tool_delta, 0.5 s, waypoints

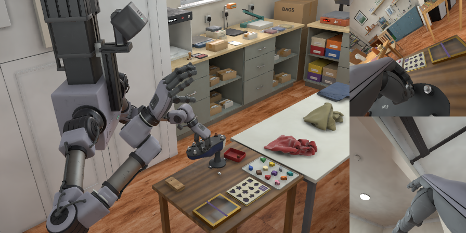R 21 402 975, 95 -9 30, -2 -97 -23, 96, tips 15 -12 123, 26 105 124, 5 106 125, -16 106 122, -40 102 103. L 80 1042 1621, 0 100 1, -89 0 46, 9, tips 15 -34 124, 21 -58 126, 5 -58 125, -12 -42 56, -28 -39 51. Base. Camera 1232, -3 46 89, 100 7 0

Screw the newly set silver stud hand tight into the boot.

R500500500500500500500i500500500r500500500 L500502499501500621491t502480492i499514494m500509496r500501501l500500500 B500500500
